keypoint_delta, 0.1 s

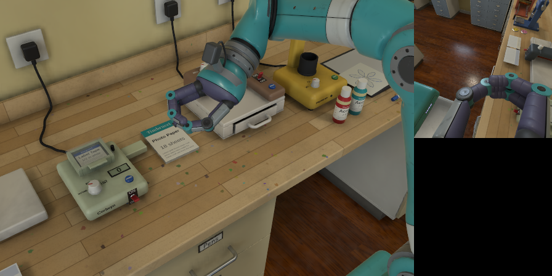R -31 406 458, -55 50 -67, -81 -12 57, 0, tips 0 23 103, 10 13 100, -10 13 100. Camera 702, 0 66 75, 100 0 0

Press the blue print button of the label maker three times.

R485534511465488520469486524t500481516i500498492m500498491
